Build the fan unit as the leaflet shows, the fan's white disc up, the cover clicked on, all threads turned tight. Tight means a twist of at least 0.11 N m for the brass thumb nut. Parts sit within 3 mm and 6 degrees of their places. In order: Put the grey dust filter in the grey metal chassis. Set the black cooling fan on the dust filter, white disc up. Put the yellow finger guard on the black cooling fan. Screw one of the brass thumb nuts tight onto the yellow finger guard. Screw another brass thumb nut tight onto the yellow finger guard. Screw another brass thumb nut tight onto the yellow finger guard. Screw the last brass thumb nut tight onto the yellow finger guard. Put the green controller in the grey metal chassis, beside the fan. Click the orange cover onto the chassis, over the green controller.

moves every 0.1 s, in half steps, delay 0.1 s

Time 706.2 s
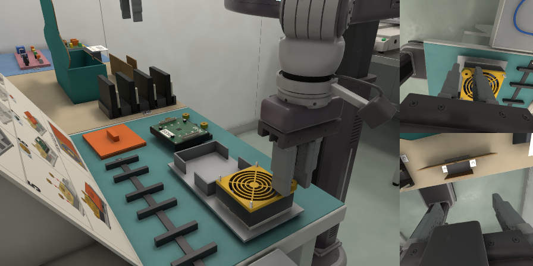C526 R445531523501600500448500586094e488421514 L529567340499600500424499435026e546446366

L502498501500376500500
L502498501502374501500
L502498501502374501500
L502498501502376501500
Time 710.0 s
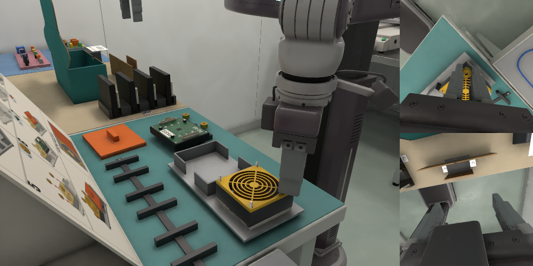C526 R445531523501600500448500586094e488421514 L529567341499600500443500418016e546447366

L502498501499566502500
L502498501500528500500
hold
hold
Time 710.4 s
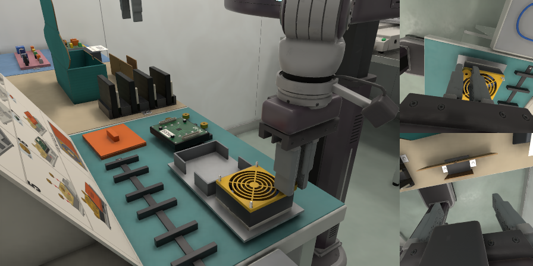C526 R445531523501600500448500586094e488421514 L529567341499600500416499446016e546447366

L502498501498544499500
L502498501498582499500
L502498501500566500500
L502498501499528502500
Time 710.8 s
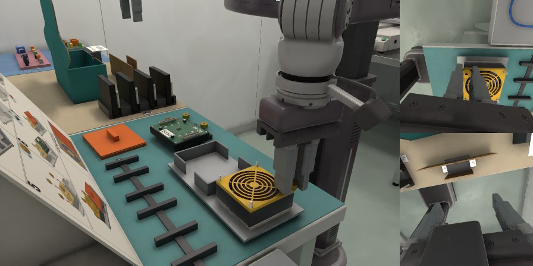C526 R445531523501600500448500586094e488421514 L529567341500600499403499478017e546447366

hold
hold
L502498501500500500517
hold
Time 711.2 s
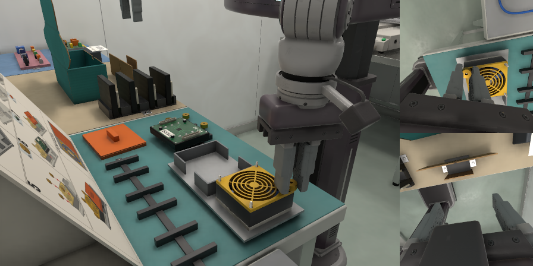C526 R445531523501600500448500586094e488421514 L529567341499600499401499483019e546446366

hold
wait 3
L502494501
L500476504500498500500
L497458512500492500500
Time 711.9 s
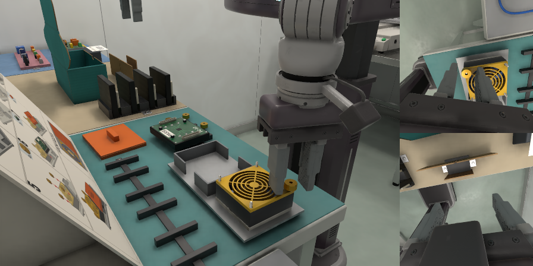C526 R445531523501600500448500586094e488421514 L529566341499600499402499483034e546445367

L485458537500476500500
L471470564502460501500
L462488586502448501500
L459500596503440499500
